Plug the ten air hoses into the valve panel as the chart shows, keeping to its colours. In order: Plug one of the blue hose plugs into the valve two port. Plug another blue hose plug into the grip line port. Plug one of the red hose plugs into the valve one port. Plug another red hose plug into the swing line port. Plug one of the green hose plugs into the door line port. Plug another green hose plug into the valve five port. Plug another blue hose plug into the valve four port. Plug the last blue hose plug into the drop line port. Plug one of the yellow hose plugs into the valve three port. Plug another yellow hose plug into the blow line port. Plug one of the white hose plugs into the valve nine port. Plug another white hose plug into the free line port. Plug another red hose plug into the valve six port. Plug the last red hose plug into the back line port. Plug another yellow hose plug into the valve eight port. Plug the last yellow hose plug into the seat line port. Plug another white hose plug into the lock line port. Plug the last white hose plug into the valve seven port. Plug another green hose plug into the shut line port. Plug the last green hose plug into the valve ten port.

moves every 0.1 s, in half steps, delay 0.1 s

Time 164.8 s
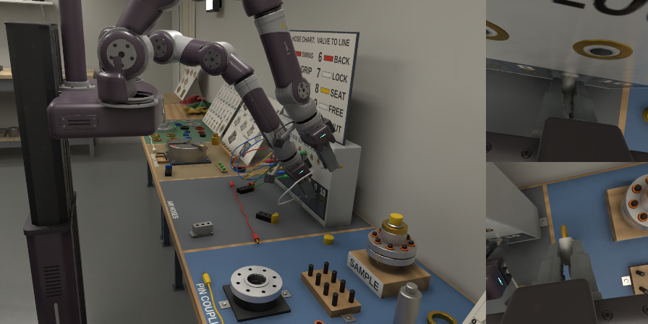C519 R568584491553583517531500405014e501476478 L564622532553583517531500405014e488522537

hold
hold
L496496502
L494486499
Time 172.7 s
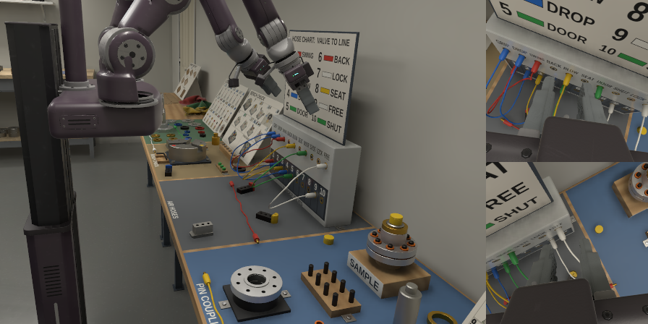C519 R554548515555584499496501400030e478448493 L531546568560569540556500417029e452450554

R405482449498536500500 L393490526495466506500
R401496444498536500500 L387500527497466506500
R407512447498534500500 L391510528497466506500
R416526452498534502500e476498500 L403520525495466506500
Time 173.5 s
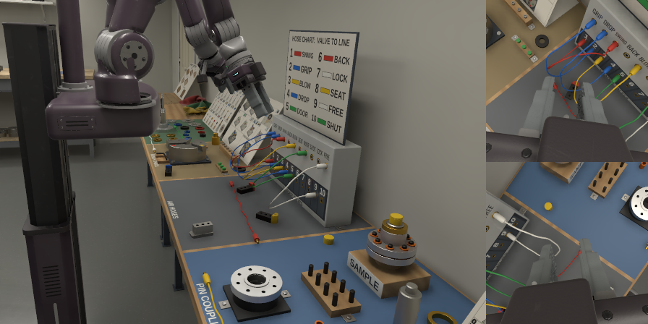C519 R522558497548583471448500415030e474449498 L495554576532576557587500451029e448450552

R485612490498534500500 L484586502496474504500
R483612490500534500500 L482586502494474501500
R481610490500532498500 L480584502494474501500
R479608490500532498500 L478584500494474501500
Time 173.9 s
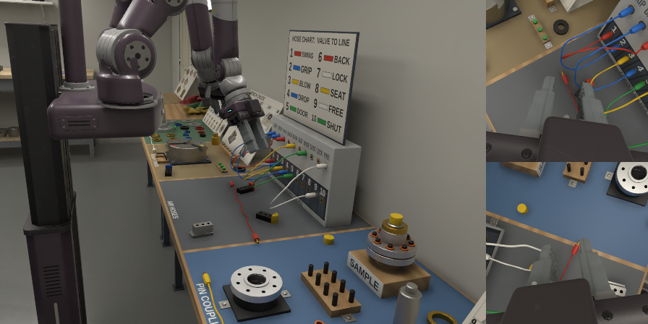C519 R520582495539583459428500431030e489469513 L492573577520578559595500469029e462463548

R481608490500534500500 L480584500494474501500
R483610492500534500500 L484584500494476499500
R488608495500530500500 L484584500494478499500
R494604497500526498500 L486582501494480499500
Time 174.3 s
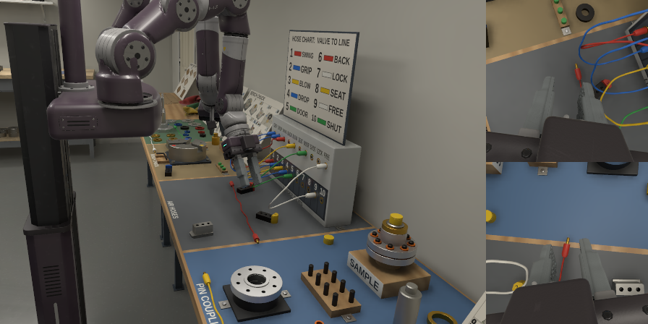C519 R516606493528582450413499450030e498492521 L488592578507580559599500487029e473479546

R506592501502520498500 L488578501496486500500
R516580506502512500500 L492570501498492500500
R519558508502504500500 L496552500498496500500
R517536508 L496534500
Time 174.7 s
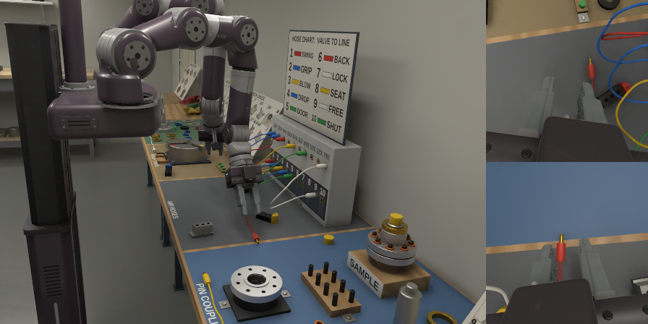C519 R518625493521582446407499462030e502510522 L486608578501581558600500497029e479492545

R512514505 L496516500
hold
R500498502 L498498498
hold
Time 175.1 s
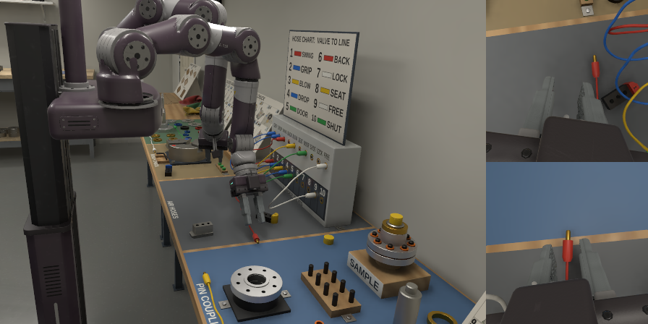C519 R520628494521582447408499462030e503512522 L486611578501582558600500497029e480494545

hold
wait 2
R498498498 L500500498
hold
hold
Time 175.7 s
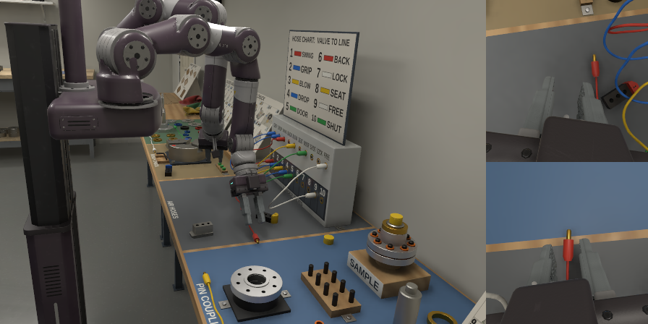C519 R520628494522582447408499462030e503512522 L486612578501582557600500497029e480495545

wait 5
L498498500
hold
hold
R500516498
R503532494500502498500
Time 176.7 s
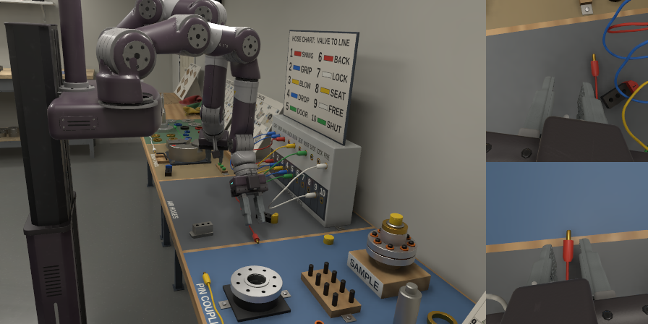C519 R521630494522582447408500462030e503513522 L486611578501582557600500497029e480495545

R501538494
R500532498
R500526500
R498518500
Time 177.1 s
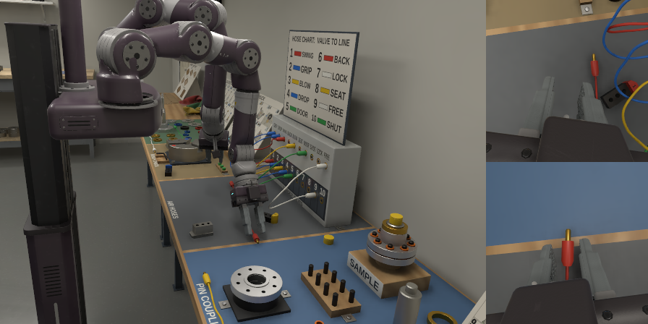C519 R521637493522582446407500463030e504521521 L487611578501582557600500497029e480495545

R496510500
hold
hold
hold
R498500500502500500471
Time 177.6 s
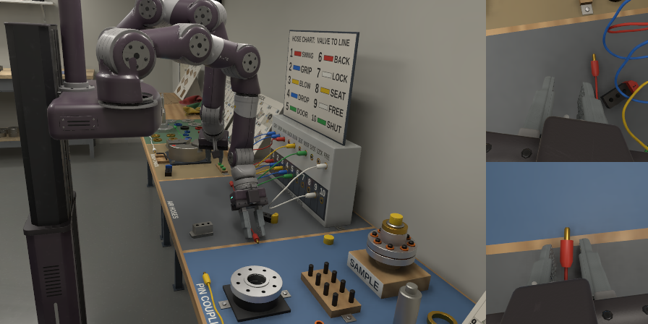C519 R521638493522582447407500463030e504522521 L486611578501582557600500497029e480495545

hold
R498500500
hold
L498498500
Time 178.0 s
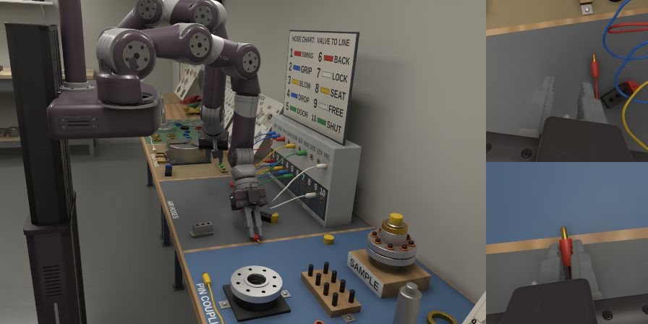C519 R521638493522582447407501463014e504522521 L486611578501582557600500497029e480495545

hold
hold
R498492498
R495480493
R491462489
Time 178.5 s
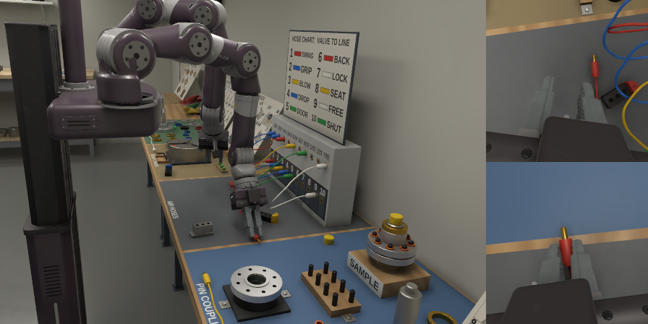C519 R521637493522582448407501462014e504520521 L487611578501582557600500497029e480495545

R487448485
R482444478
R475450469
R466464457
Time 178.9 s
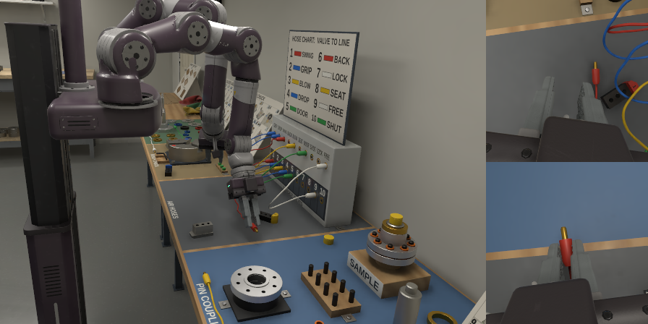C519 R517626489522582448407501462014e504509519 L486611578501582557600500497029e480495545

R459478448
R453490441 L500502496
R452496437 L505506490
R450498435 L514514477
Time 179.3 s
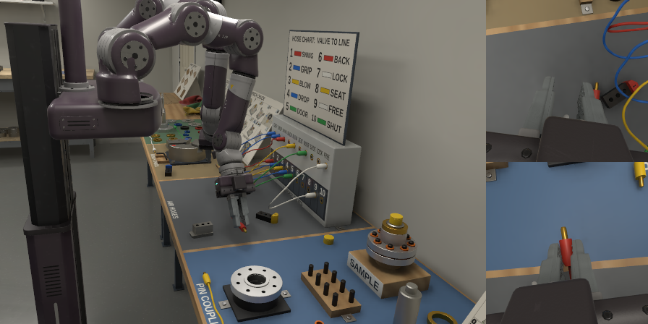C519 R509624477522582448407501462014e505508514 L487612577501582557600500497029e480495545

R450498435498500502500 L526526464
R453498441 L537538447
R459498450 L544546438500500498500
R469498463 L542550442
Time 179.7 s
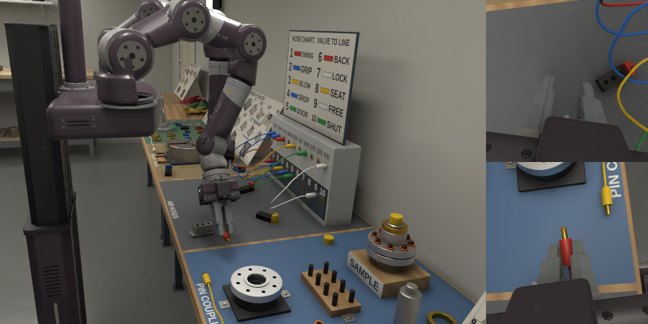C519 R499624465521582447407500462014e507511506 L494620567501582558600500498029e482504537

R480498476 L535548451
R489496489 L523538468
L512526483
R496498502 L505512494
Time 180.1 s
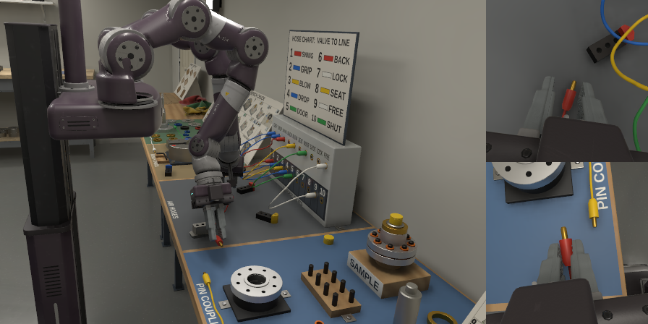C519 R497623461521582447407500462014e507512503 L500628559501582558600500498029e483514532

hold
hold
hold
hold
L502514496500512500500
